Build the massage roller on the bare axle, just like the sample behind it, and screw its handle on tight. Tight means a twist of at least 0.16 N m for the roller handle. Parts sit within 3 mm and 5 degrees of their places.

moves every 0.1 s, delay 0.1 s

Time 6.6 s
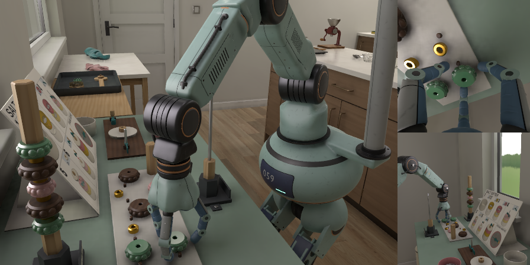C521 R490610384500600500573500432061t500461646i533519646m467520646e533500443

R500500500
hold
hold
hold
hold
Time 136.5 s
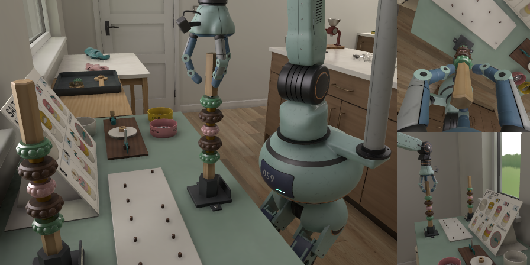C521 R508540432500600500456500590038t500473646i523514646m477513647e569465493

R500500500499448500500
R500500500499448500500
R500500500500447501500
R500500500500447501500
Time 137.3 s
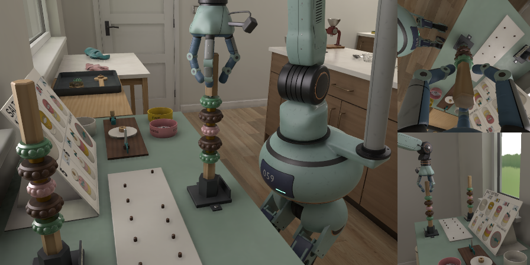C521 R508540432500600500411500455038t500473646i523514646m477513647e569465493

R500500500500447501500
R500500500500447500500
R500500500501447500500
R500500500500447501500
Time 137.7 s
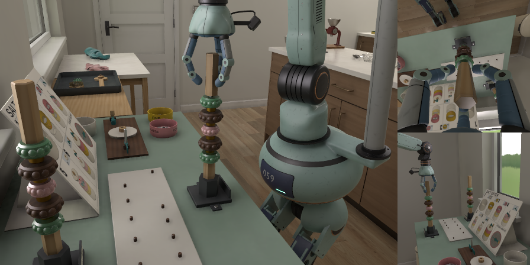C521 R508540432500600500470500405038t500473646i523514646m477513647e569465493

R500500500500447500500
R500500500500447500500
R500500499500447501500
R500500500500448501500
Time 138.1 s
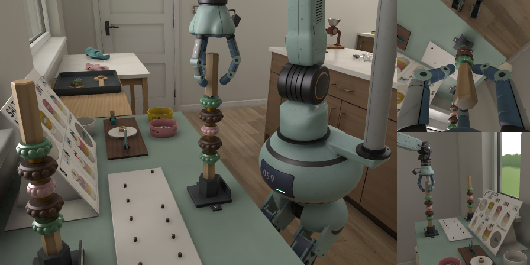C521 R508540432500600500548500412038t500473646i523514646m477513647e569465493

R500500500500447500500
R500500500500447500500
R500500500500450501500
R500500500500469501500
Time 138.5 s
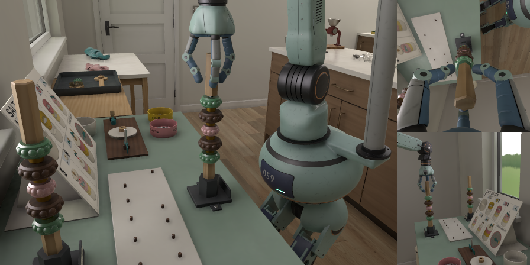C521 R508540432500600500596500472038t500473646i523514646m477513647e569465493

hold
hold
hold
Rt500504500i497498500m504498500
hold
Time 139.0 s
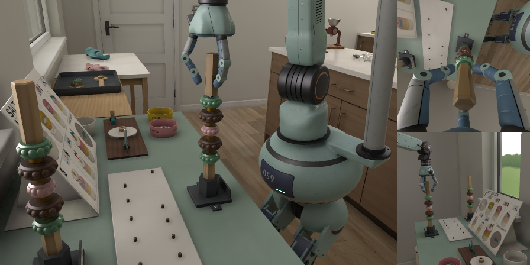C521 R508540432500600500600500499037t500473646i523514646m477513647e569465493

Rt500504500i497498500m505497500
R500500500500501500500t500504500i496498500m505497500
Rt500504500i496498500m505497500
R500500500500505500500t500504500i496498500m505497499
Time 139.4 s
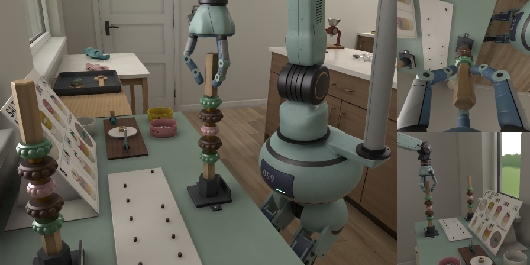C521 R508540432500600500600500498028t500478646i520512646m482511647e569465493

R500500500500523499500t500504500i496497500m500500499
R500500500500543499500t500501500i499499500m502499499
R500500500500552500500t500508496i488494494m513492493
R500500500500554500500t500516491i479489487m523486486
